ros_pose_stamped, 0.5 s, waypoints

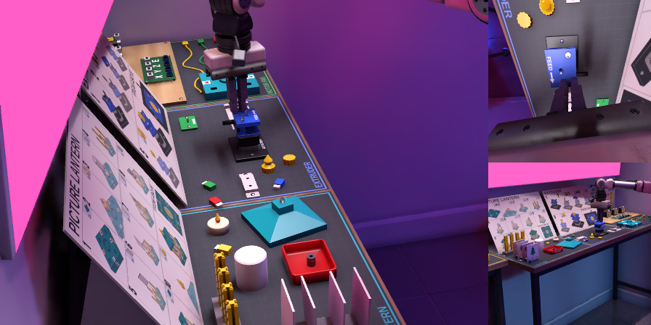R 745 28 87, 1 1 -100, 92 39 1, 7. Camera 615 1486 763, 8 -87 -48, -100 -5 -7
pose: {position: {x: 0.7448, y: 0.0279, z: 0.0871}, orientation: {x: 0.551, y: 0.834, z: 0.008, w: 0.000}}
gripper: {position: 0.0068}

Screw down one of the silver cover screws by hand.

pose: {position: {x: 0.7451, y: 0.0236, z: 0.0871}, orientation: {x: 0.928, y: 0.373, z: 0.003, w: -0.001}}
gripper: {position: 0.0000}
